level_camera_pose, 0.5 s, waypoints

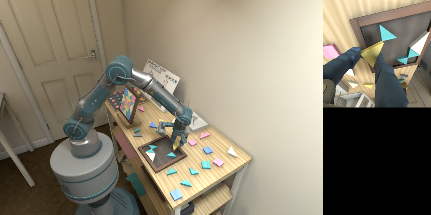R 57 777 797, -20 95 23, -98 -18 -10, 42. Base. Camera 840, -1 55 84, 100 1 0
R514694449480595523402482490042 B500500500

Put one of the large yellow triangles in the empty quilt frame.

R490697439471595510419481444036
